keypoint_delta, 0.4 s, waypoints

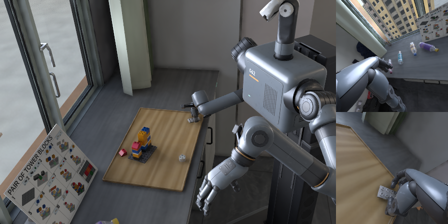R 64 1223 1662, -1 100 -1, -6 1 100, 14, tips 17 25 108, 26 67 109, 6 44 74, -13 40 67. L 90 816 733, 0 100 0, 91 0 42, 96, tips 17 13 122, 29 -106 123, 6 -107 125, -18 -107 121. Base. Camera 1240, -4 58 82, 100 7 0

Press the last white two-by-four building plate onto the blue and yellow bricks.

R500505500498500508498500495t500503500i500492500m500500501r500500500 L500500500 B500500500
